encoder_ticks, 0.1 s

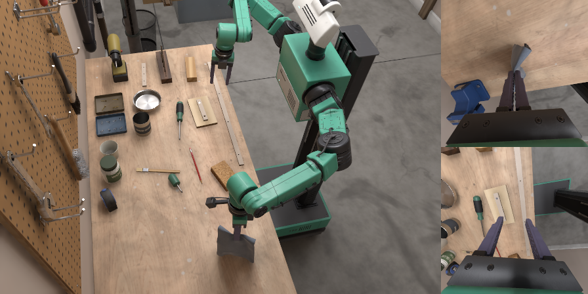R joints 121 57 -96 137 112 -91 4, 359 -129 1052, 7 -2 -100, -97 25 -7, 50. L joints -34 117 21 61 -70 83 -29, 452 504 1026, 3 14 -99, -22 -96 -14, 3. Torso joints 757. Camera 648 963 2134, -16 -57 -80, -97 23 3
3422,2693,954,3608,3319,1008,2093,50,1656,3376,2282,2742,1250,2987,1714,3,757

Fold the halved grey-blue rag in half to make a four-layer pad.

3422,2694,954,3608,3319,1008,2093,50,1662,3362,2277,2780,1249,2978,1740,0,757
